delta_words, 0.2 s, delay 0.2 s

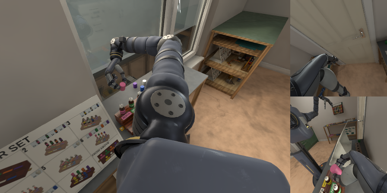R -118 404 469, 50 67 -55, -74 0 -68, 22, tips 15 27 124, 24 64 125, 6 63 125, -10 43 56, -22 41 51. L -452 148 -305, 0 100 0, 97 0 -22, 96, tips 15 12 123, 21 -106 124, 4 -106 125, -13 -107 122, -28 -104 102. Base. Head -77 46. Camera 624, 0 72 69, 100 0 0

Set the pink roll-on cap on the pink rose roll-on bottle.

R left 10 down 41 near 40 tipnear 11 ccw 3 tipright 11 close 15t503528490i498485495m499488494r500500501l501499501 L right 0 E500500
